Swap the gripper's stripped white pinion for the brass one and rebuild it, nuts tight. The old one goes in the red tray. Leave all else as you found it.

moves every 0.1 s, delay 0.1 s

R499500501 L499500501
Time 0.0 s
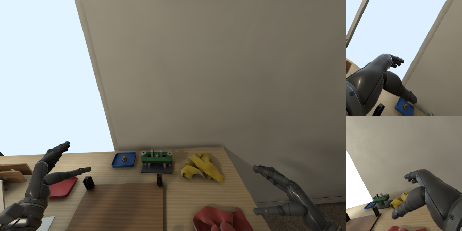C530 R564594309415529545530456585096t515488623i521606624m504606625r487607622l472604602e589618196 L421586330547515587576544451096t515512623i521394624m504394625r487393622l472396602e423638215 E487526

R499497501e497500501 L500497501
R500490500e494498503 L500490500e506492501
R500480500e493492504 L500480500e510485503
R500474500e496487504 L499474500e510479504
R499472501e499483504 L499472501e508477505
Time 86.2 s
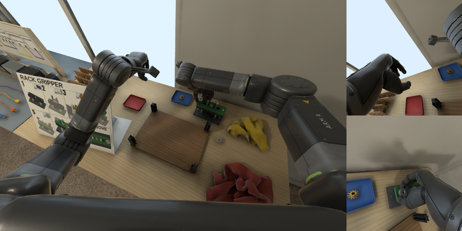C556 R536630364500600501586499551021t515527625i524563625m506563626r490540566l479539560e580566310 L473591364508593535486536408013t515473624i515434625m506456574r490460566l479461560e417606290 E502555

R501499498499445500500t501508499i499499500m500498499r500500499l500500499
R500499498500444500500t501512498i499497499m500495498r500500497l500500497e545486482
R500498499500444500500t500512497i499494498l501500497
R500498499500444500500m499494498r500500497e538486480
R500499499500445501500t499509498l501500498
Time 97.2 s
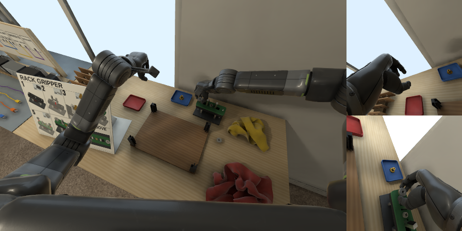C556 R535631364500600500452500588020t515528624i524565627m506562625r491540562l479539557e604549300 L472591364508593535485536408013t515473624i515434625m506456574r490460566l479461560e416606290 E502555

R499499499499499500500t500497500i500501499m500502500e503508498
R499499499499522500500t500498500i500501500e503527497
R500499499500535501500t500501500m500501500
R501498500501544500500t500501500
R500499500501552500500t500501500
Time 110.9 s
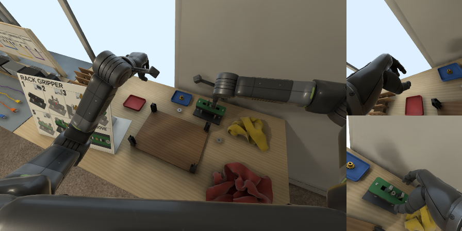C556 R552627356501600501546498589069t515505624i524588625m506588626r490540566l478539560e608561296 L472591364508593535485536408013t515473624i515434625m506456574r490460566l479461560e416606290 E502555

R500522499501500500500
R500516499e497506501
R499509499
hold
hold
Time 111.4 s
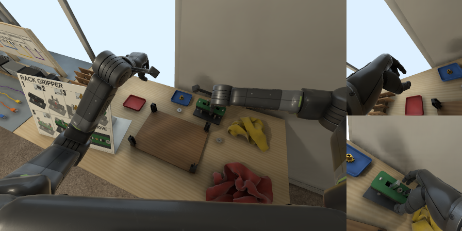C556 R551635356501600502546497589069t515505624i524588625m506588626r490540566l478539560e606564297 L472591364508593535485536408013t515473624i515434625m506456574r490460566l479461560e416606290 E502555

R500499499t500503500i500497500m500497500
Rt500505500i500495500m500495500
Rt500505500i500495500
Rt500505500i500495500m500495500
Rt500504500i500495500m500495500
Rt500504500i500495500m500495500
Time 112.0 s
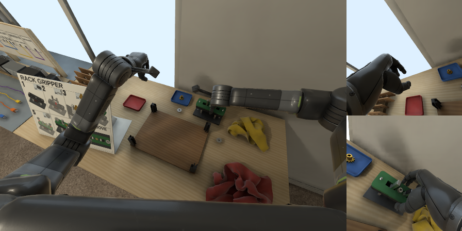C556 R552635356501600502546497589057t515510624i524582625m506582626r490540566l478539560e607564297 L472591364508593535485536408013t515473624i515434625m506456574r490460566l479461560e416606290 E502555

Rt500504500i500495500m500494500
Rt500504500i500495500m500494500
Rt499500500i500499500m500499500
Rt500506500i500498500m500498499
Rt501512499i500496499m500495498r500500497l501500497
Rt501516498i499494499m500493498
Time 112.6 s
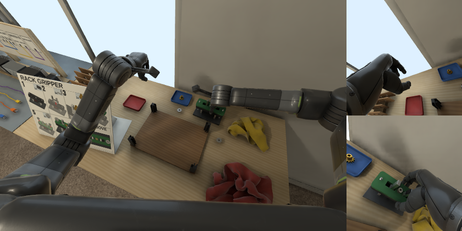C556 R552635356501600502546497589050t515513625i524578625m506578626r490540565l479539559e607564297 L472591364508593535485536408013t515473624i515434625m506456574r490460566l479461560e416606290 E502555

R500498499i499493499r500500497
R500493499t501515498i499492499m500492498r500500497l501500498
R500486499r500500497l500500498
R499481499l500500498
R499478499r500500497l500500498
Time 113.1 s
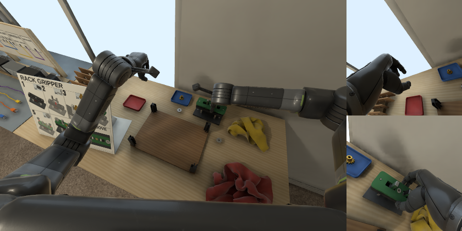C556 R551631356501600502546497589048t516514625i523577625m506577625r491540560l479539555e607562296 L472591364508593535485536408013t515473624i515434625m506456574r490460566l479461560e416606290 E502555

R500476499
R500476500r500501497l500501498
R500483499
hold
Rt500515498r499501499l500501499
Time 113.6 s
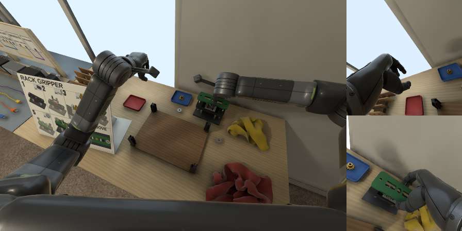C556 R552623356501600502546497589048t516514625i523577625m506577625r491541557l479540552e609559296 L472591364508593535485536408013t515473624i515434625m506456574r490460566l479461560e416606290 E502555

hold
hold
R500486499502499500500r500502499l500501499e503491499 L513504497501501500500
R502471500505498499500e506485497 L528509496501503500500
R505456500510497499500e511481492 L543514494502505501500
R507449500515496499500e515482487 L550516494502505501500
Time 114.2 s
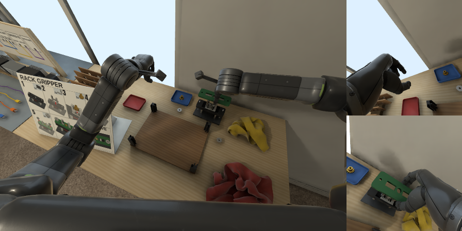C556 R553613356502600509543491590048t515514625i523577625m506577625r490543556l478542551e611554294 L482594363509593536482537409013t515473624i515434625m506456574r490460566l479461560e422608290 E502555

R508444500517495499500e517480484 L554518493502506501500
R508444500515495498500 L554519494500506502500
R508443501512495498500 L554518494498506504500e527493514
R507444502509495498500 L553517495496506505500e528487517
R508443503507495498500 L553518495494506505500e535488515
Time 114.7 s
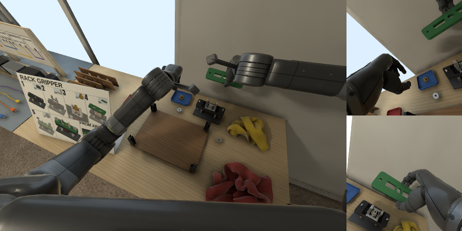C556 R557585358503594533535468588048t515514625i523577625m506577625r490543556l478542551e618544287 L509604361507594534471534411013t515473624i515434625m506456574r490460566l479461560e436607295 E502555

R507444502505495498500 L554519494493506505500
R507445502502495499500 L554517495491506507500
R507446502500495499500 L555516495488506509500e544473519
R505455502499496499500 L554516495486506509500e540459525
R503467502500497499500 L548517497487505509500e537455523
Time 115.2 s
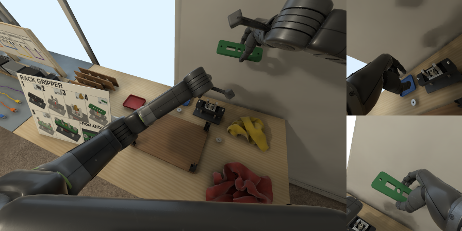C556 R560559360502593536527465590048t515514625i523577625m506577625r490543556l478542551e621535281 L537614358496599515458512410013t515473624i515434625m506456574r490460566l479461560e458597303 E502555

R500482501 L536517498490504506500e531465515
R499493499 L522515498494503503500e520478508
L509509498497501501500e509490503
hold
hold
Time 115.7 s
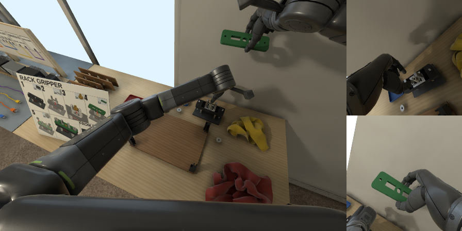C556 R561554360502593536525464590048t515514625i523577625m506577625r490543556l478542551e621533281 L548620357489599505454500411013t515473624i515434625m506456574r490460566l479461560e467586307 E502555

hold
hold
L499509500e499498501
L499519501e497497502
L498524501e496497502
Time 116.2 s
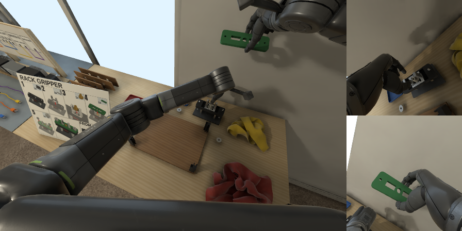C556 R561555360502593536525464590048t515514625i523577625m506577625r490543556l478542551e621533281 L548624357490599505454500411013t515473624i515434625m506456574r490460566l479461560e466586308 E502555

L499523500e497498502
L499520499e499499501
L499515499e499499501
L499507499
hold
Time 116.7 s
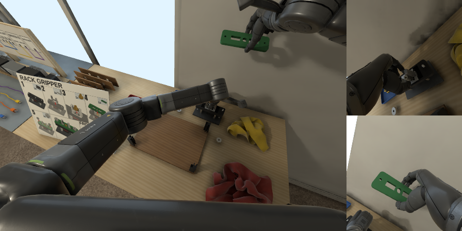C556 R561555360502593536525464590048t515514625i523577625m506577625r490543556l478542551e621533281 L548634357490599505454500411013t515473624i515434625m506456574r490460566l479461560e465585308 E502555

hold
Lt500496500i500502500
Rt502515498 Lt500494500i500504500
Li500504500
Lt500495500i500504500
Lt500495500i500504500
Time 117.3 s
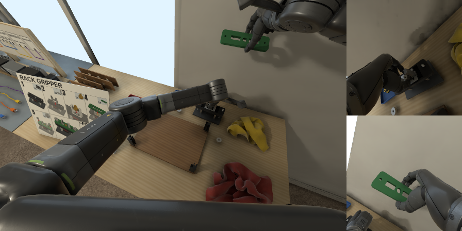C556 R561554360502593536525464590048t516514625i523577625m506577625r490543556l478542551e621533281 L548634357490599505454500411006t515468624i515437625m506456574r490460566l479461560e465585308 E502555

Lt500495500i500505500
Lt500501500i500505500
Lt500497499i500501500
Lt501492498i501505498m500500499r500500499l500500499
Lt501487496i501508497m500500497r500500497l500500497
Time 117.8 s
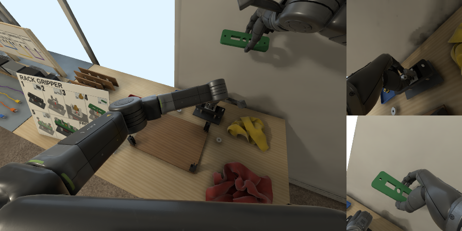C556 R561555360502593536525464590048t516514625i523577625m506577625r490543556l478542551e621533281 L548634358490599505454500411004t515467625i516441626m506456574r490460566l479461560e465585308 E502555

L499498499t502486496i502511496l501500497
L499495499m500500497r500500497
L499491499m500500497r500500497l501499497e499491504
Rt500515498i500492499m500493499 L499489499t501487496m500500497e499488506
L499490499m500500497r500500497e499488506
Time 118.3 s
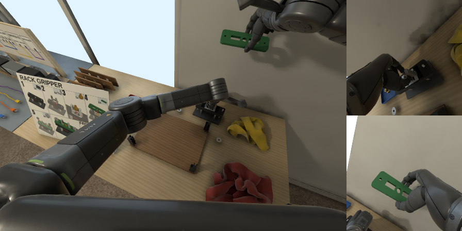C556 R561555360502593536525464590048t516514625i523577625m506577625r490543556l478542551e621533281 L548632357490599505454500411002t515465625i516441625m506456570r490460561l479461556e465583310 E502555

L499493499m500500497r500500497l500500498
hold
Lm500500497r500499497l500500498
hold
Lt502488496m500500497l500499499
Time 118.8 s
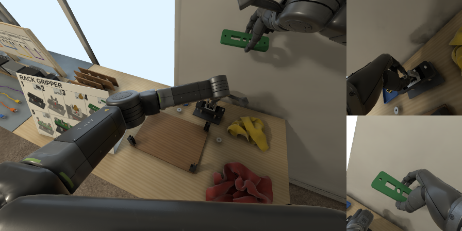C556 R561554360502593536525464590048t515514625i524577625m506577626r490543556l478542551e621533281 L548630357490599505454500411002t514465624i516441625m506456565r490459557l479460552e465581311 E502555

hold
Lm500499498r499499499l500499499
L499494499
L499489499e500489504
L499482499r500498499l500499499e499482507
L499478499e498476509
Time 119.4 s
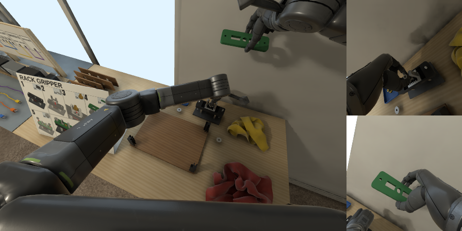C556 R561555360502593536525464590048t515514625i524577625m506577626r490543556l478542551e621533281 L548627357490599505454500411002t514465624i516441625m506455563r490458556l478459551e464577312 E502555

L499477499e498476508
L499478499e499480506
L499485499
hold
L499498499
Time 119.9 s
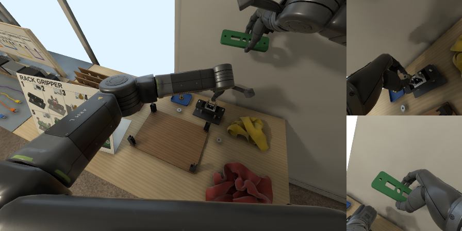C556 R561555360502593536525464590048t515514625i524577625m506577626r490543556l478542551e621533281 L548618357490599505454500411002t514465624i516441625m506455563r490457555l478458550e464570315 E502555

hold
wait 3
L498498499
Lt503488496
hold
hold
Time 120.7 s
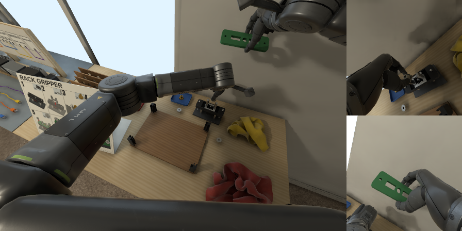C556 R561555360502593536525464590048t515514625i524577625m506577626r490543556l478542551e621533281 L548618357490599505454500411002t515465624i516441625m506455563r490457555l478458550e463570315 E502555

L490490496503499497500
L479480493507498494500e468495507
L465472490511497490500e451493509
L457470487513496488500e444497505
L454470486512496488500e443501500
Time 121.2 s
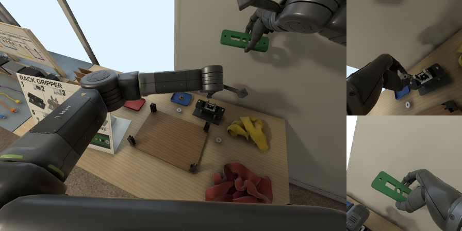C556 R561555360502593536525464590048t515514625i524577625m506577626r490543556l478542551e621533281 L536609354502598519459518411002t515465624i516441625m506455563r490457555l478458550e445568318 E502555

L454469486511495489500e447499497
L454469487509495491500
Rt502515498 L455469487506495492500
L454468488503496494500
L454468488501496496500e459487489
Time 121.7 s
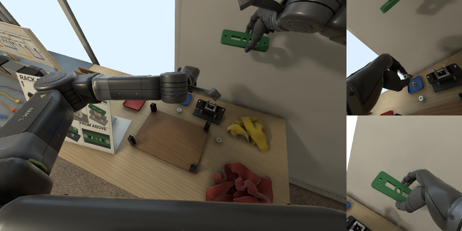C556 R561554360502593536525464590048t516514625i524577625m506577626r490543556l478542551e621533280 L514593349515593533470536412002t515465624i516441625m506455563r490457555l478458550e420567314 E502555

L456469489499496498500e463482489
L459470489497496499500e467481489
L466476491497496500500e473486490
L475482494498497500500e481489492
L487490497
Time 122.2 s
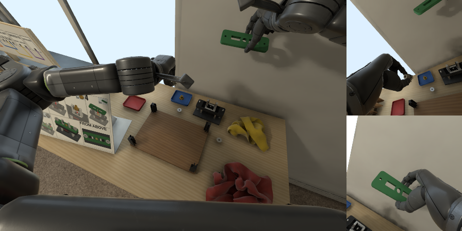C556 R561555360502593536525464590048t516514625i524577625m506577626r490543556l478542551e622533281 L496581344516594532477535409002t515464624i516441625m506455563r490457555l478458550e405560309 E502555

L494496498
L499499498499500501500
hold
hold
hold
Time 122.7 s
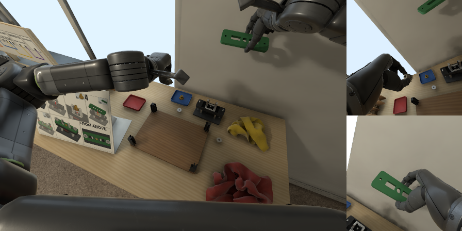C556 R561555360502593536525464590048t516514625i524577625m506577626r490543556l478542551e621533280 L495580344515594531477533409002t515465624i516441625m506455563r490457555l478458550e404559309 E502555

B500502497
B501508487
B502518472
Rt500516498 B504527457
B505535445
B506540436
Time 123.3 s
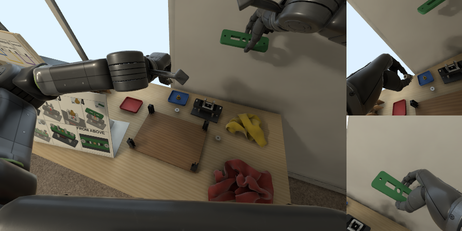C556 R560555360502593536525464590048t516514625i524577625m506577626r490543556l478542551e619533279 L494580344514594531477533409002t515465624i516441625m506455563r490457555l478458550e402559311 E502555

L499499500t501489497i502512496 B507545429
B508547425
B508547426
B508545428
R500499500 B507541433
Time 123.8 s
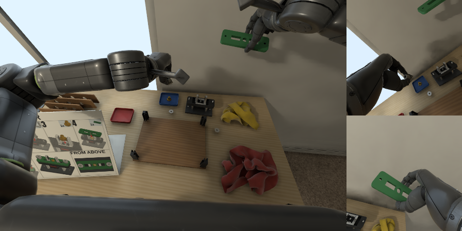C556 R561554360502593537525464590048t516514625i524577625m506577626r490543556l478542551e620533278 L495580344515594531477533409002t515465625i516441625m506455563r490457555l478458550e404559312 E502555

B506535443
B504528455
B503520469
B501511484
hold
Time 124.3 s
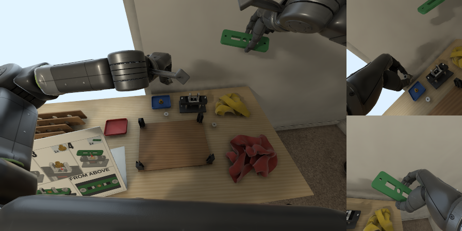C556 R561554360502593536525464590048t516514625i524577625m506577626r490543556l478542551e622533280 L495580344515594531477533409002t515465625i516441625m506455563r490457555l478458550e405559309 E502555

hold
hold
hold
hold
hold
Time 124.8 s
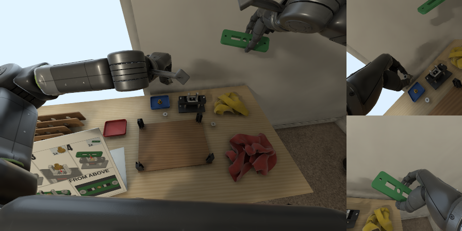C556 R561555360502593536525464590048t516514625i524577625m506577626r490543556l478542551e621533281 L495580344515594531477533409002t515465625i516441625m506455563r490457555l478458550e404559309 E502555

hold
hold
L497499498500499500500
L485497495502492499500
L469496492503484497500
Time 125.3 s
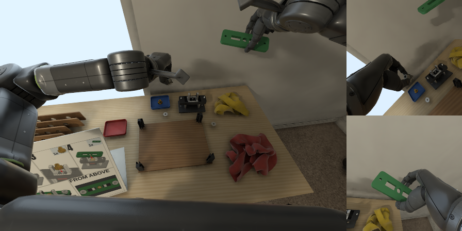C556 R561555360502593536525464590048t516514625i524577625m506577626r490543556l478542551e621533281 L494580344514594531478533408002t515465625i516441625m506455563r490457555l478458550e403559309 E502555

L454498494502476495500
L445501499501471494500e479503486
L441504504499469494500e478503484
L440506508497469493500e478503482
L440507509497469493500e478504481
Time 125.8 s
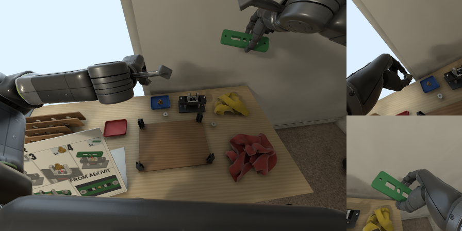C556 R561555360502593536525464590048t516514625i524577625m506577626r490543556l478542551e621533281 L470580344507592537523535409002t515465625i516441625m506455563r490457555l478458550e393561301 E502555

L441508510497469493500e480504481
L445514507496468494500t502488497e486506485
L451523504494467494500e488496490
L465535497491468495500e495479500
L477543492489469496500e504472509
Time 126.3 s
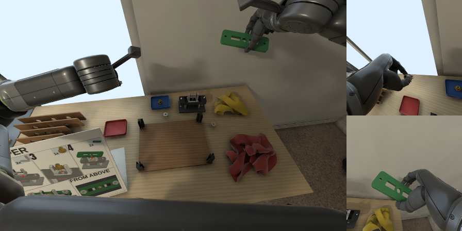C556 R561555360502593536525464590048t516514625i524577625m506577626r490543556l478542551e622533281 L443589347500595532571523434002t515465625i516441625m506455563r490457555l478458550e386559295 E502555

L484548489488470497500e510481513
L486551488488470496500e512497512
L485553487487470496500e510507509
L485556486486469496500e511509509
L485555486487469496500e510508508
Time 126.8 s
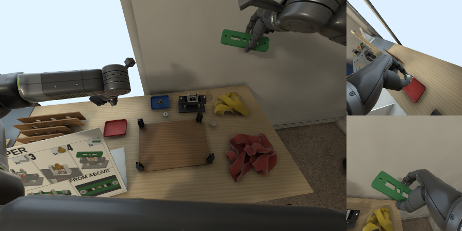C556 R561554360502593536525464590048t516514625i524577625m506577626r490543556l478542551e621533281 L434615341495599509597507476002t515465625i516441625m506455563r490457555l478458550e391557300 E502555

L485554487488469496500e509516505
L487545489490475496500e505519501
L490534491492481497500
L494518495495489498500
L498507497
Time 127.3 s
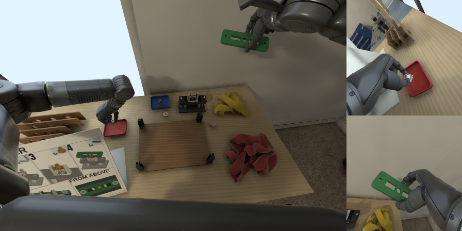C556 R561554360502593536525464590048t516514625i524577625m506577626r490543556l478542551e622533280 L428638335501599490598501520002t515465625i516441625m506455563r490457555l478458550e394564301 E502555

hold
hold
Lt503488496
hold
hold
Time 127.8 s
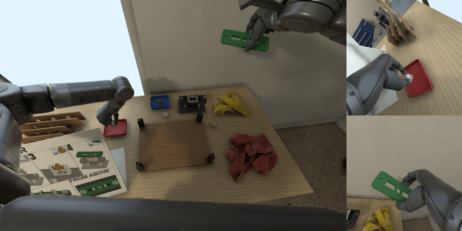C556 R561554360502593536525464590048t516514625i524577625m506577626r490543556l478542551e621533280 L427639335502599489598500521002t516465625i516441625m506455563r490457555l478458550e394564301 E502555

L500499500
L501499500
hold
hold
hold
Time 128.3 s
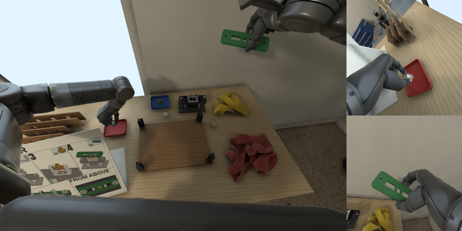C556 R561554360502593536525464590048t516514625i524577625m506577626r490543556l478542551e621533280 L428639335502599489598500521002t516465625i516441625m506455563r490457555l478458550e394564301 E502555

L500508499500500501500
L500517498
L500520498500500502500
L500515499
L500510499
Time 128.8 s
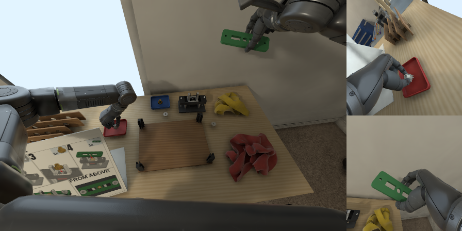C556 R561554360502593536525464590048t516514625i524577625m506577626r490543556l478542551e622533280 L428646335500599489598502521002t516465625i516441625m506455563r490457555l478458550e397568302 E502555

L500507498t501491497i501509497
Lt500497499i500503499
L500501499t500501500i500499500
Lt500501500i500499500
Lt500502500i500498500
Lt500502500i500498500
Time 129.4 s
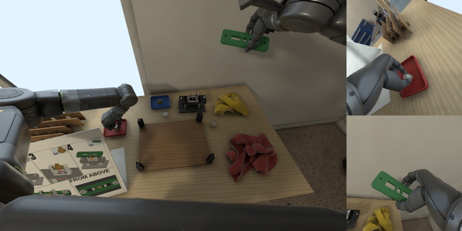C556 R561554360502593536525464590048t516514625i524577625m506577626r490543556l478542551e621533281 L428648334500599489598502521005t516467625i516439626m506455563r490457555l478458550e397569302 E502555

Rt502516497 Lt500507500i499494500m500500502r500501501l500501501
Lt500507500i499494500m500499504r500501502l501503503
Li499496500m500501505r500501505l500501504
Lt500502500m500502507r500503505l501502504
Lm500501504r500502506l501501505
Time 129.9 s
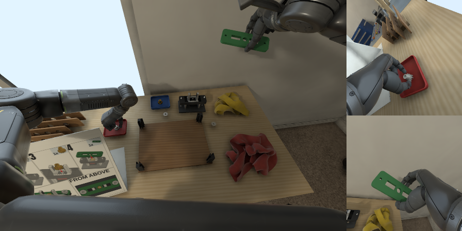C556 R561554360502593536525464590048t516514624i524577625m506577626r490543556l478542551e621533280 L428648334500599489598502521015t516474625i515433626m507456568r490459560l478460554e397569302 E502555

Lm500499504r500501505l500500503
L500497500m500500502l500500503
L500486500500501500500m500500502r500500502
L503472502501503500500m500500502r500500502
L510460509504511501500m500500502l501500501e498479504
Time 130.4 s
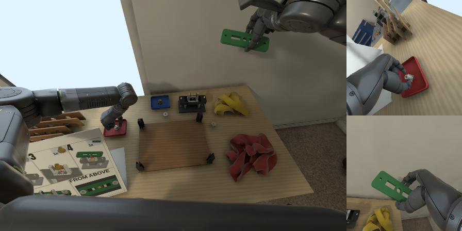C556 R561554360502593536525464590048t516514624i524577625m506577626r490543556l478542551e622533280 L428643335500599489598502520015t516474625i515433626m507456572r490460565l478461559e396567302 E502555

L518455515507519502500e503475508
L523451520510524502500e506467510
L524450521510526502500e506462509
L523449522510526502500e506462507
L523450521510526503500
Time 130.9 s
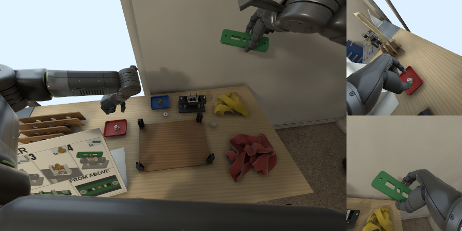C556 R561555360502593536525464590048t516514624i524577625m506577626r490543556l478542551e621533280 L438619346495600506598506481015t516474625i515433626m507456574r490460566l479461559e398551306 E502555

Rt500515498 L527452520510527502500
L532454520510528502500
L538460518510529502500
L543465516510529502500e512479505
L545468515510530502500e512480504
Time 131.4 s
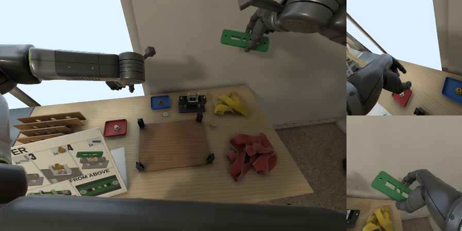C556 R561555360502593536525464590048t516514624i524577625m506577626r490543556l478542551e621533281 L456598356499597524577516438015t516474625i515433626m507456574r490460566l479461559e402539308 E502555

L544471515510529502500e510482503
L536486511509525502500e507495503
L527499508507519501500e503506503
L514507503503511500500e499513502
Le500508501
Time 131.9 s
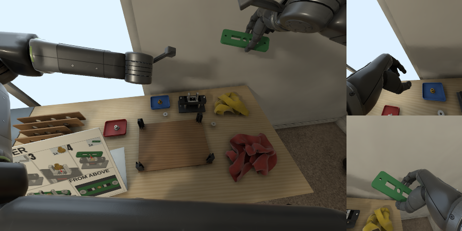C556 R561554360502593536525464590048t516514624i524577625m506577626r490543556l478542551e621533280 L473592362507594535548527417015t516474625i515433626m507456574r490460566l479461559e406537309 E502555

hold
hold
L499500499
B500498503
B499492513
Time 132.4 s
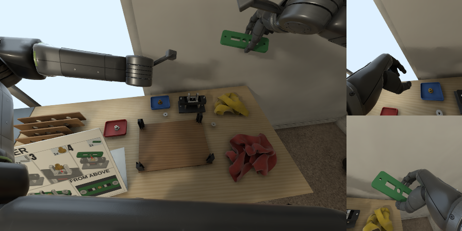C556 R561555360502593536525464590048t516514624i524577625m506577626r490543556l478542551e622533281 L473592363508593535548527416015t516474625i515433626m507456574r490460566l479461559e406538309 E502555

B499483528
B499474543
L504498498501500501500 B499467555
L504498499 B498461564
B499457571
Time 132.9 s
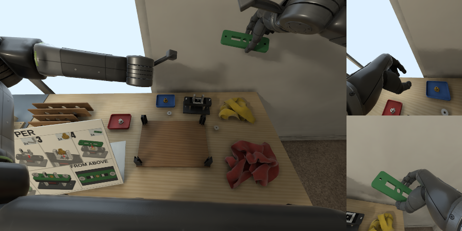C556 R562555360502593536525464590048t516514624i524577625m506577626r490543556l478542551e622534280 L474592363508593536548528417015t516474625i515433626m507456574r490460566l479461559e406538310 E502555

B499455576
B499455575
B499457571
B499460566
B499466557
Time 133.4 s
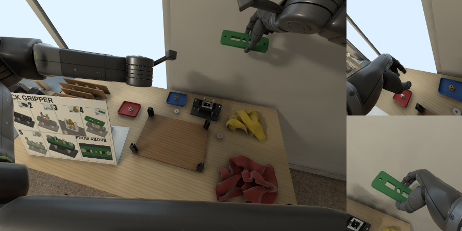C556 R561555361502593536525464590048t516514624i524577625m506577626r490543556l478542551e621533281 L473592363507593536548528417015t516474625i515433626m507456574r490460566l479461559e405538310 E502555

B499473545
B499481532
B499490517
hold
hold
